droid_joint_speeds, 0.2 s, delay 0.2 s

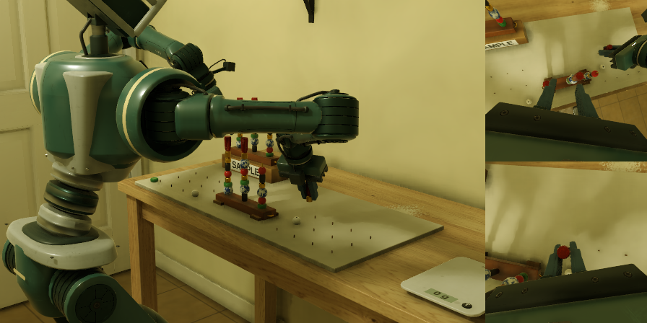R joints 92 49 -110 114 -122 54 57, 501 -159 77, 47 18 -86, 36 -93 0, 15. L joints 116 33 -103 128 -100 68 74, 404 38 228, 45 -22 -87, -44 -90 0, 36. Torso joints 330. Base. Camera -619 -1265 590, 61 75 -26, 77 -63 -1

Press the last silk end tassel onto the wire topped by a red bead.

[0.19, -0.05, 0.17, 0.35, 0.16, 0.32, 0.18, 1.00, -0.01, 0.88, -0.04, 0.11, 0.11, 0.04, -0.82, 0.67, -0.001, 0.000, 0.000, 0.00]
